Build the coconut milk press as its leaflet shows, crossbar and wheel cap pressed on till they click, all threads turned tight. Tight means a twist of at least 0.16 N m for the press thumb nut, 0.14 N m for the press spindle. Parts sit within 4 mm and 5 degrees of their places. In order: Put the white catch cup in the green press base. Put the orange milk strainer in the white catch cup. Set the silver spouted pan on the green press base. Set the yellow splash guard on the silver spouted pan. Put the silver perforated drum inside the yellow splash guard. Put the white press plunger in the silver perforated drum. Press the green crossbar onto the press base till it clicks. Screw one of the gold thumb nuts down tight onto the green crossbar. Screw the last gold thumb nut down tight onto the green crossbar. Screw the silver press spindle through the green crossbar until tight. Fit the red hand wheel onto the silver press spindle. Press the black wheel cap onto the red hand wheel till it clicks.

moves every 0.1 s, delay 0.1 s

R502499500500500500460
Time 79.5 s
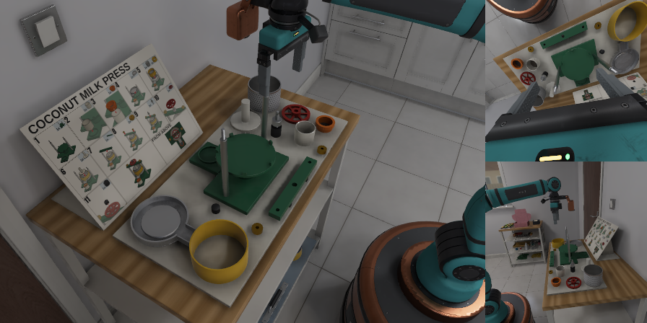C546 R522618421500600500436500423110

R503502503500501500460
R506508507500502500471
R512519516501504501500
R518532525502506502500
R524542534503508502500
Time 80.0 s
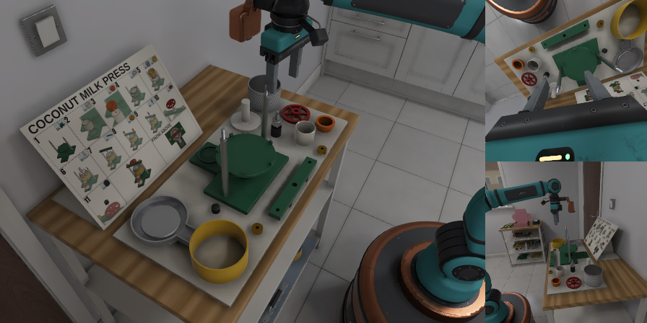C546 R523621424500600500434500425068

R527549540503509502500
R529552542503510502500
R529554543503510502500
R530553543503510502500
R530553543503510502500
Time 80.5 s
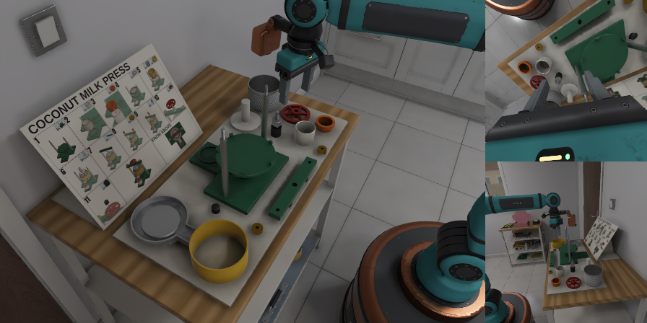C546 R534641440497600504425501434068

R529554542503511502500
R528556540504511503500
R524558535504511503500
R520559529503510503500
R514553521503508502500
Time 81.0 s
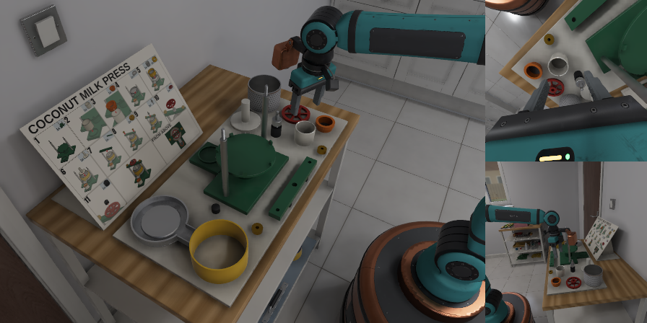C546 R544664456495600508416500446068

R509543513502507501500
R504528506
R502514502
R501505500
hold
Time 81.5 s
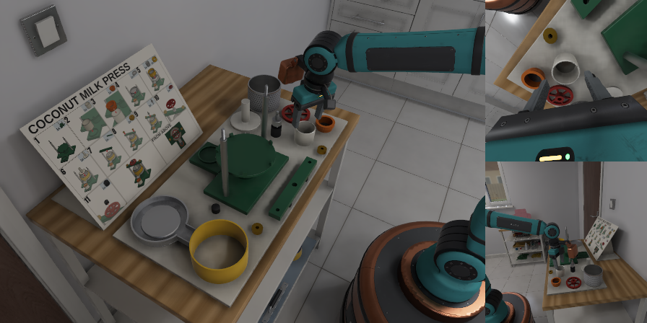C546 R547678460495599510412500452068

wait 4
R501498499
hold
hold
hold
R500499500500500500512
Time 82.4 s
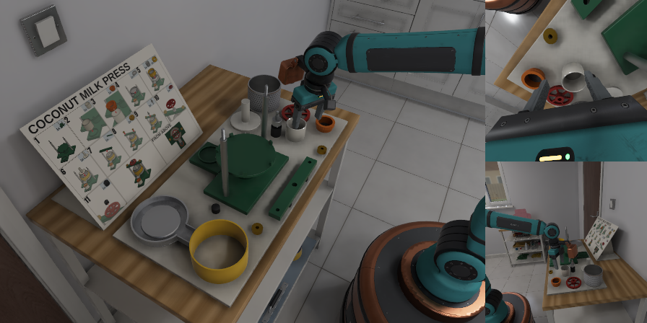C546 R547678460494599511412500452068

R496499503498500499500
R491500507495500498500
R485503511492500496500
R482506512491500496500
R486509509493500496500
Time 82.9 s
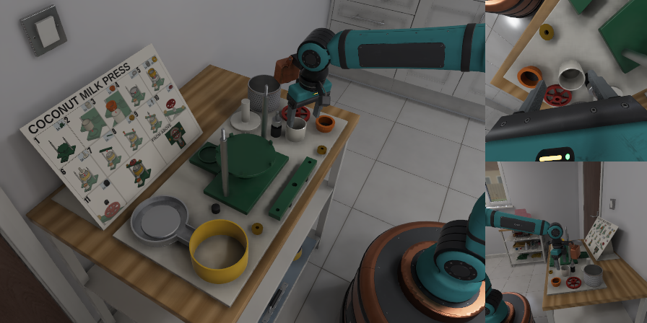C546 R544679462497600505412500452080

R492511505
R498515502
R500519500
R501522500
R501522499
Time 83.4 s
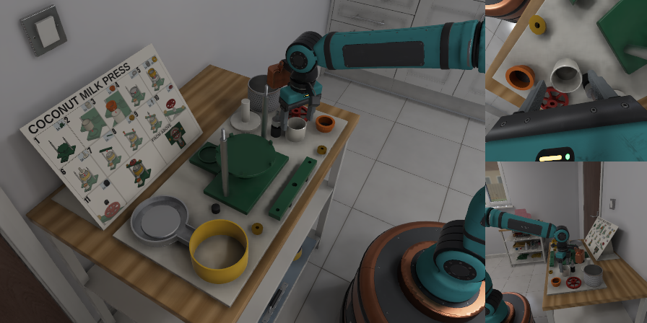C546 R541684464500600500412500452080

R501515499
hold
hold
hold
R501499500500500500473
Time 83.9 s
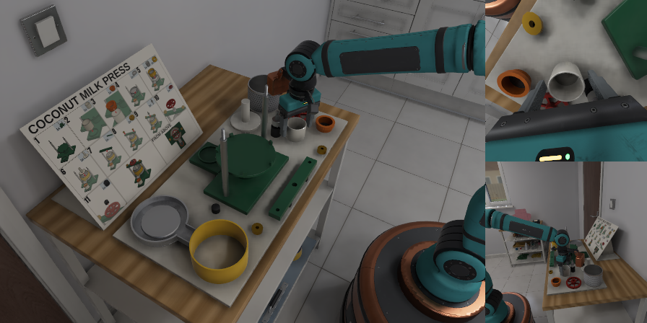C546 R541690464500600500412500452080

hold
hold
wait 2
R501499500500500501493
R501499500500500501504
hold
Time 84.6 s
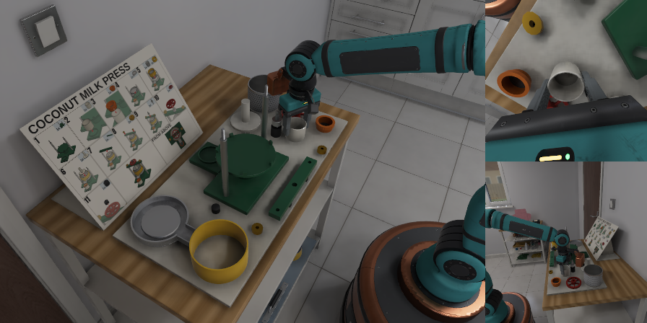C546 R541690464500600500412500452059

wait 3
R501491500
R501480500
R501462499
R500447499
R496435499
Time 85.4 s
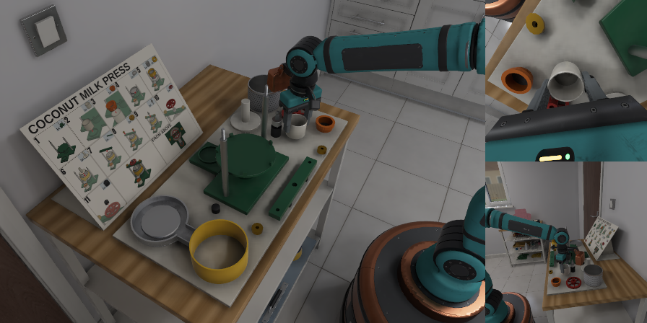C546 R541685464499600500412499452059

R489431499500498499500
R474437497500494499500
R458449495500490500500
R442468492500487500500
R432484490500485500500
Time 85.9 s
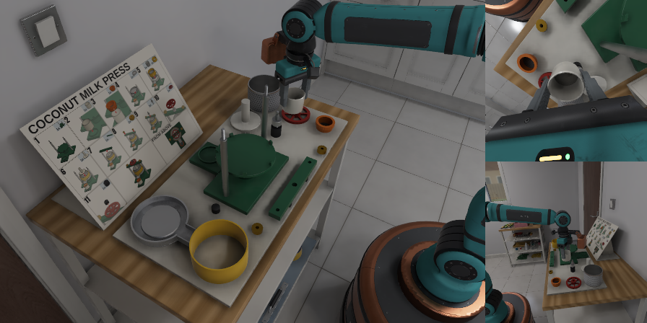C546 R535661464500600501414500448059

R428494485500484500500
R428499480500484500500
R430499473500484501500
R433499468499484501500
R435500463499483501500
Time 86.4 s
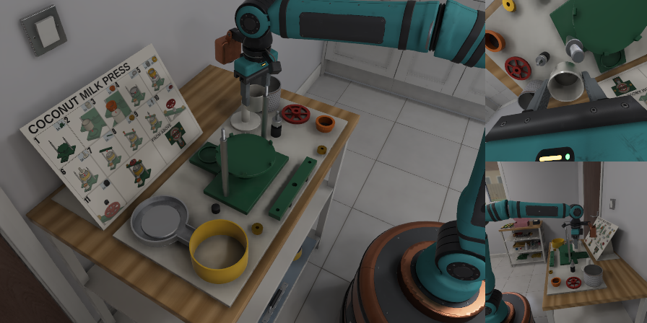C546 R507657458500600501427501431059

R439503460499484501500
R446517461500485501500
R455532465500488501500
R470549475500491500500
R483556485
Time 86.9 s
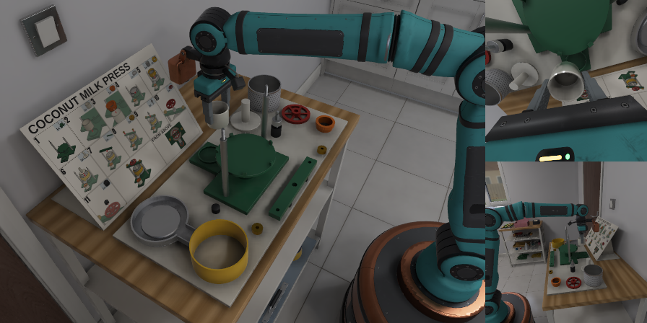C546 R483661443500600501444500417059

R493551494
R499539498
R501522499
hold
hold
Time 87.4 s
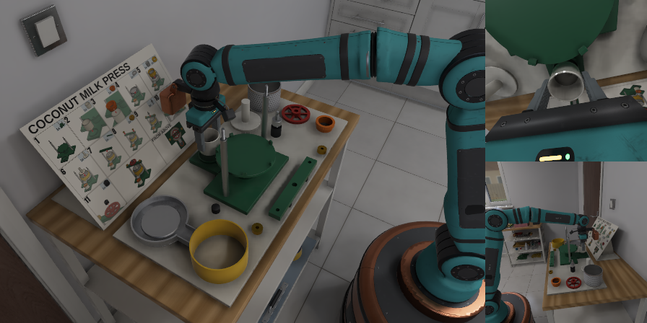C546 R478680440500600500447500415059

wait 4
R502498501
hold
hold
R501503501
R501509502499500501500
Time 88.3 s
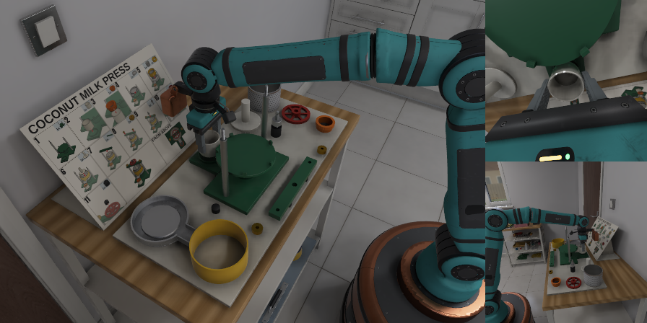C546 R478681440500600500447500415059

R501513502
R501514501
R501509501
R502505500
hold
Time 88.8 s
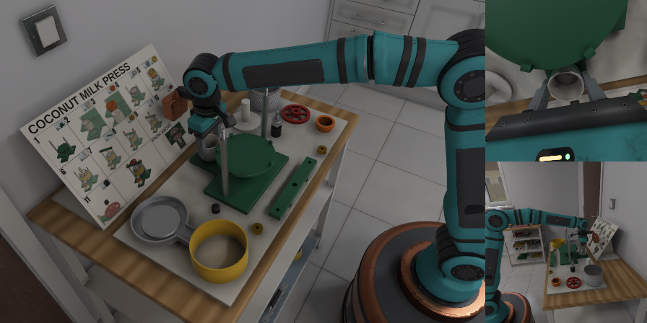C546 R478685440499600499447499415059

hold
hold
hold
R501499500500500500521
hold
hold
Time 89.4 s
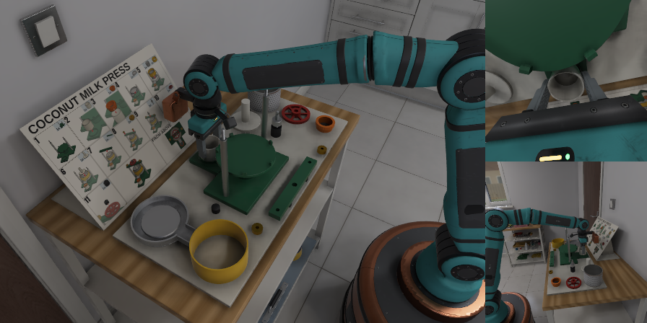C546 R478686440499600500447499415065

hold
R501494500
R501487500
R504474502
R510461504
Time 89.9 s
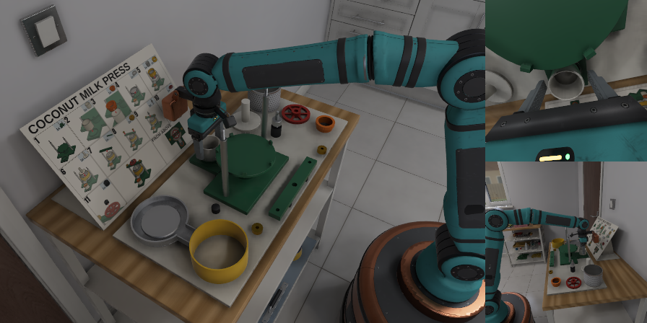C546 R478684440499600500447499415080

R522453509
R536452516
R548457525
R553464533
R553473542
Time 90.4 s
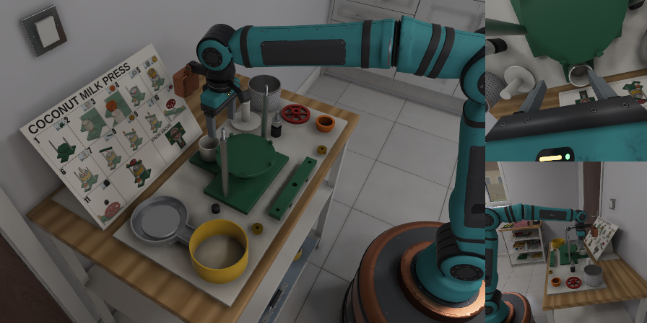C546 R489668445499600500447499415080

R549482549
R549490553
R551495552
R557497544
R564498533
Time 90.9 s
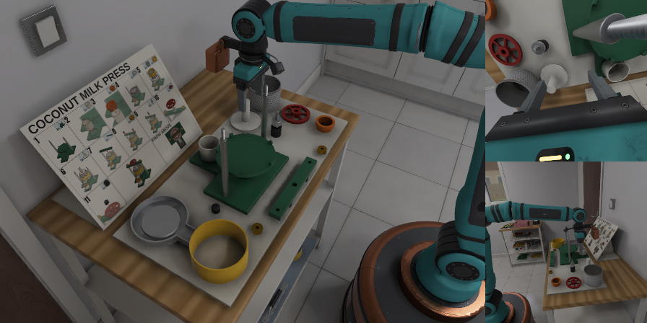C546 R509662464499600499447499415080

R569499520
R572499506
R572503498
R571510494
R567521496
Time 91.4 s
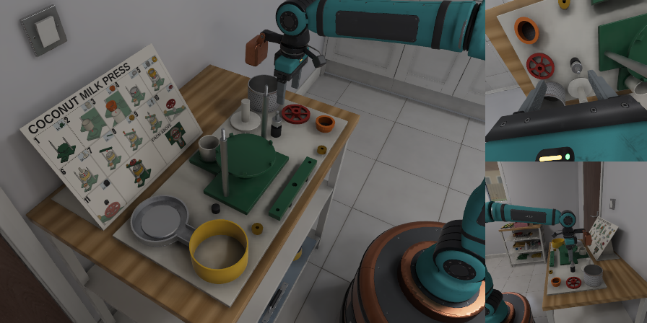C546 R536662470499600499447499415080

R562533502
R555542507
R548546511
R539542511
R529534509
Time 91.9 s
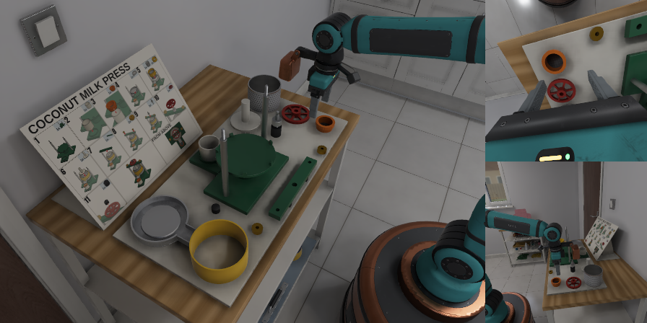C546 R559677472499600499447499415080

R519522506
R511511503
hold
R502500500
hold
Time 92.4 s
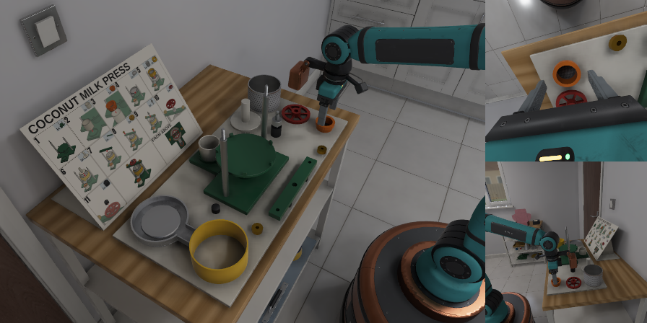C546 R565684474499600500447499415080

hold
hold
R500499499
R499500499
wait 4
R501505498500499500500
R501512498
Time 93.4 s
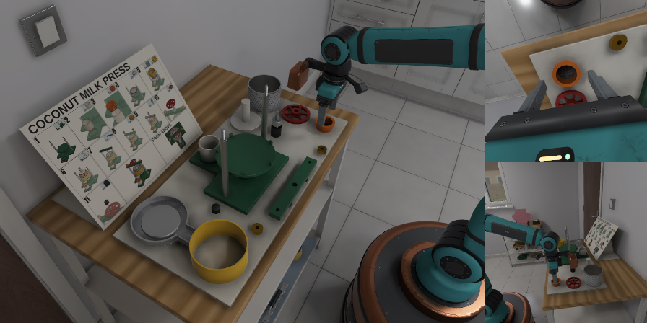C546 R565685474499600500447499415080

R501517498501499499500
R501518499
R501513499
hold
hold
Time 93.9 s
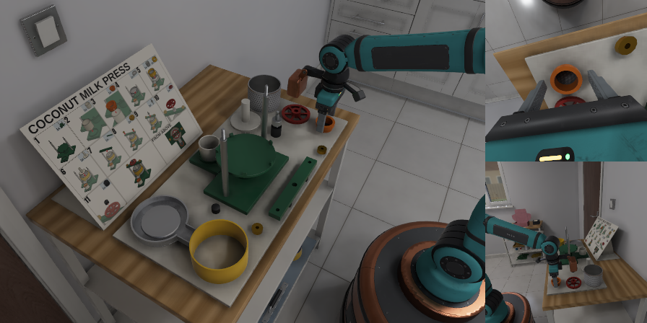C546 R565691474500600500448500414080

hold
R500499499500500500473
hold
hold
hold
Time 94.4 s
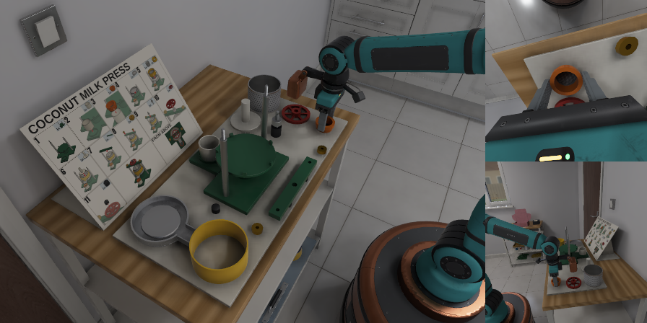C546 R565691473500600500448500414058

hold
R501499500500500500494
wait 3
R501491499
R501480499
R500463499
R498449499
R490438500
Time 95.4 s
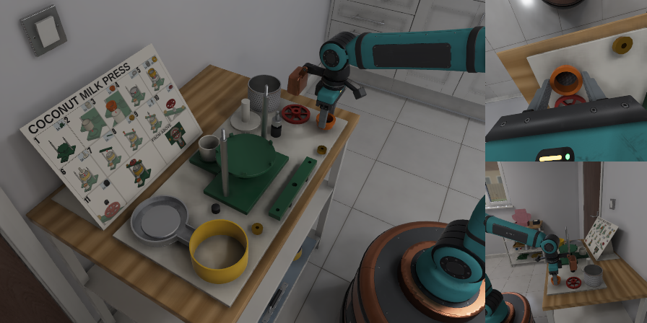C546 R565687473500600500448500414058

R479437500
R462447501
R446461501
R434477501
R428489500
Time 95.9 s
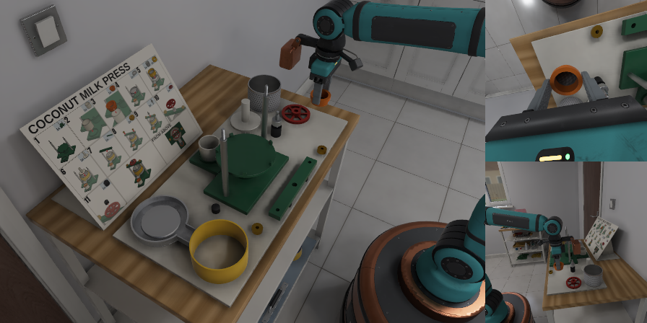C546 R555665474500600501448501414058

R427496496
R427499491
R428499485
R429499479
R431499473
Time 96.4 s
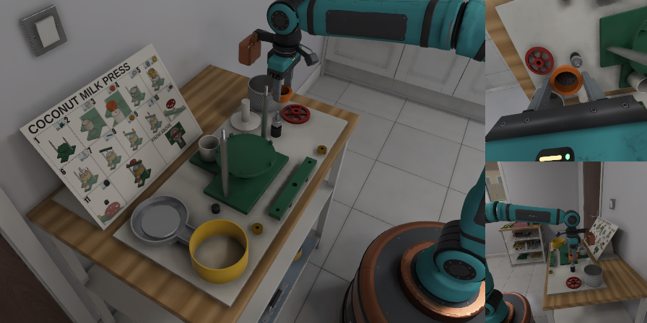C546 R526662472501600500448501414058

R434499467
R437499461
R441499456
R444500452
R447502449
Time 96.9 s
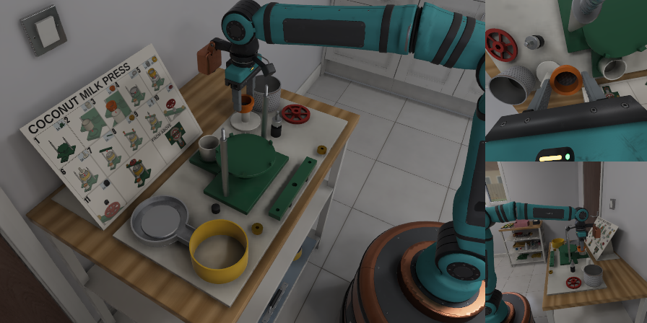C546 R500662460501600501448501414058

R451510451
R458517456
R470522469
R483523481
R493516492
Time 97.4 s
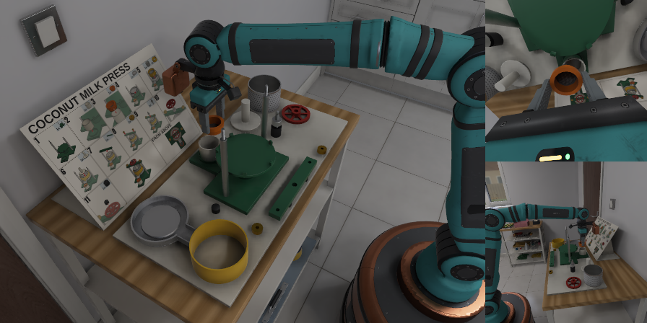C546 R480667442501600501448501414058

R499508497
hold
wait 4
R502498501
hold
hold
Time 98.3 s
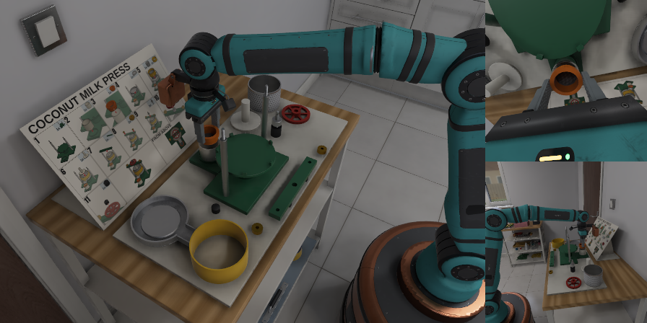C546 R478672440500600500448500414058

R502503501
R502508502
R502513502499500501500
R502515502
R501515501
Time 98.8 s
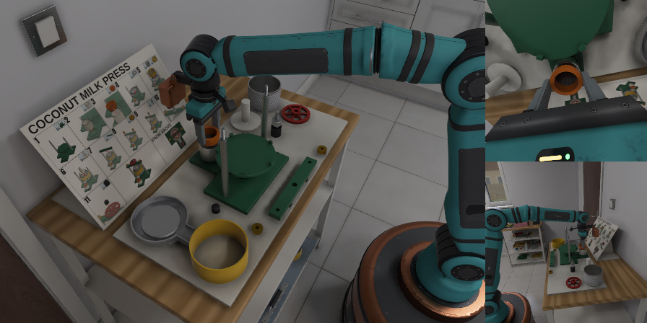C546 R479674440500600500448500414058

R501514500
R501509500
hold
hold
hold
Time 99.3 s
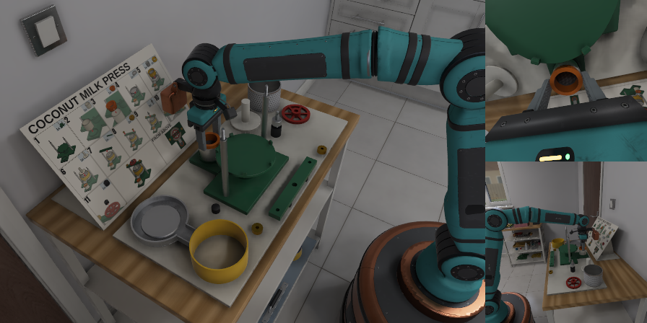C546 R479679440500600499448499414058

hold
R501499500500500500522
hold
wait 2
R502494500
R502487500
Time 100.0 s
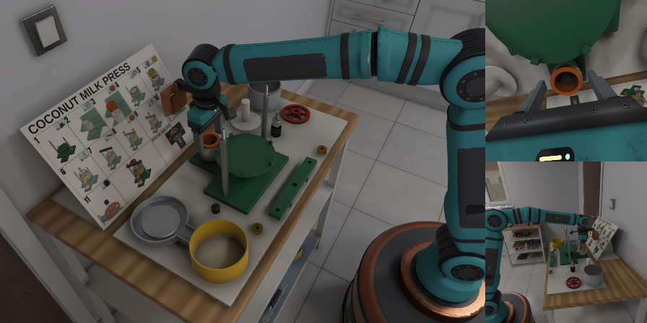C546 R479679440500600499448499414080

R501480495500494500500
R499478486500483500500
R497480475500471500500
R495485467500461500500
R493490463500456500500
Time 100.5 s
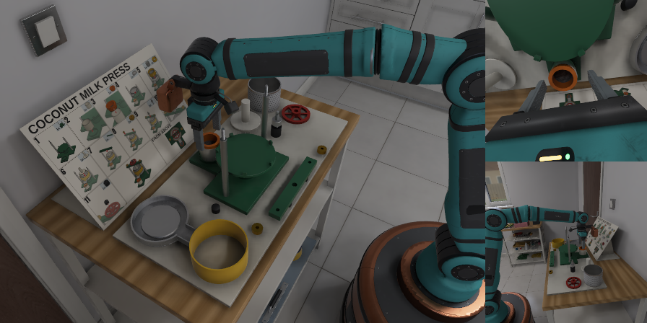C546 R478673437500600500460499408080

R490493463500453500500
R487495463500453500500
R484496464500453500500
R483497465500453500500
R483498465499453500500
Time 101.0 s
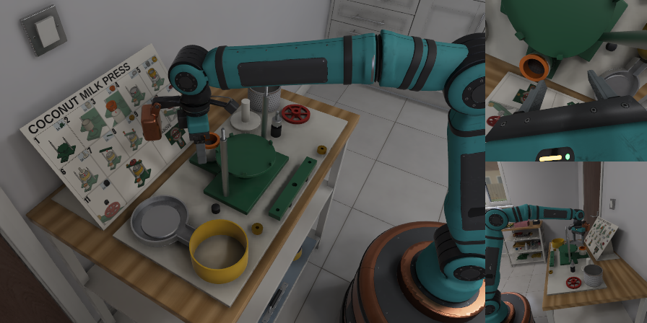C546 R473671422500600500522500402080

R486498465499453500500
R490498464499453500500
R495499464499453500480
R498499463499453500500
R502499463499453500500
